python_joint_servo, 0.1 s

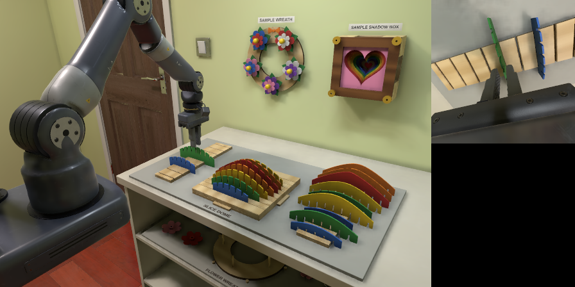R joints -8 54 77 0 50 98, 568 73 86, 0 0 -100, -100 0 0, 14. Torso joints 575. Base. Camera -189 -678 518, 70 61 -38, 64 -77 -5
arm.servo_j([-0.141, 0.936, 1.336, 0.004, 0.872, 1.709])
arm.gripper.move(0.014)
torso.move(0.575)
base.move(0.000, 0.000, 0.000)

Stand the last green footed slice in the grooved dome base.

arm.servo_j([-0.140, 0.964, 1.338, 0.004, 0.843, 1.708])
